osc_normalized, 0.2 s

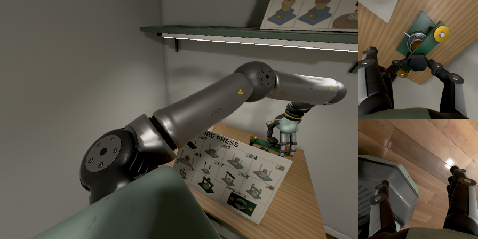R 67 -351 375, 9 -12 -99, -43 -90 7, 126, tips 0 -75 145, 23 74 147, 0 74 147, -23 74 147. L 706 146 1030, 0 -1 -100, 49 87 -1, 39, tips 0 29 144, 23 -88 140, 0 -27 146, -23 -88 140. Base. Head 58 41. Camera 100 71 1498, 41 64 -65, 84 -54 0

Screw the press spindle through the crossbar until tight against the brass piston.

[0.000, 0.000, 0.000, 0.000, 0.000, 0.000, -1.00, 0.000, 0.000, 0.000, 0.000, 0.000, 0.000, 0.000, 0.000, 0.000, 0.000, 0.000, 0.000, 0.000, -0.001, 0.005, 0.007, -0.003, -0.677, 0.62, 0.000, 0.000, 0.000, 0.000, 0.018, 0.011, 0.000, 0.000, 0.000, 0.000, 0.021, 0.014, 0.000, 0.000, 0.000, 0.000, 0.000]
